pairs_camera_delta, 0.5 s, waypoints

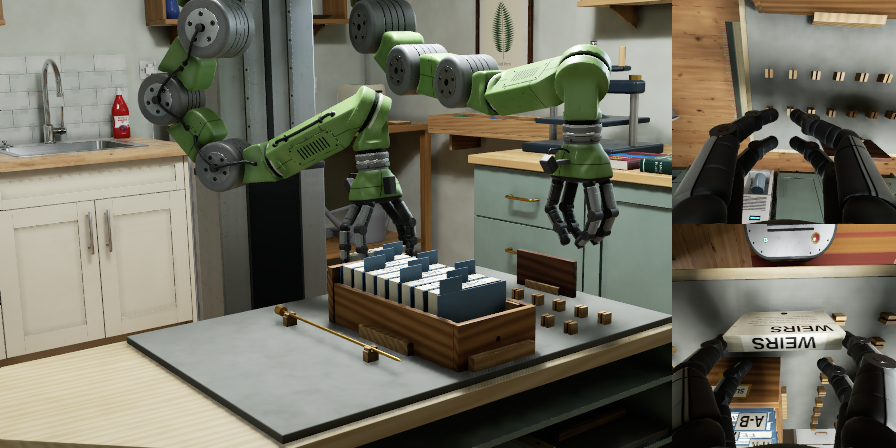R 83 50 1602, 10 99 7, 82 -12 56, 121, tips 18 -68 146, 18 68 146, -18 49 149, -18 -50 150. L 387 20 1406, 3 98 18, -58 -13 80, 12, tips 18 14 146, 18 -14 147, -18 -14 146, -18 15 147. Base. Camera 446, -3 -98 -19

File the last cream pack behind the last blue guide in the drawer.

R: position x=+1 y=-4 z=+0 grip=-15 thumb thumb_x=+0 thumb_y=+12 thumb_z=+2 index index_x=+0 index_y=-19 index_z=+3 ring ring_x=+0 ring_y=+0 ring_z=+0 | L: position x=+1 y=+0 z=+1 grip=+5 thumb thumb_x=+0 thumb_y=+4 thumb_z=+0 index index_x=+0 index_y=-4 index_z=+0 middle middle_x=+0 middle_y=-4 middle_z=+0 ring ring_x=+0 ring_y=+3 ring_z=+0 | base forward=+0 left=+1 turn_left=+0.0
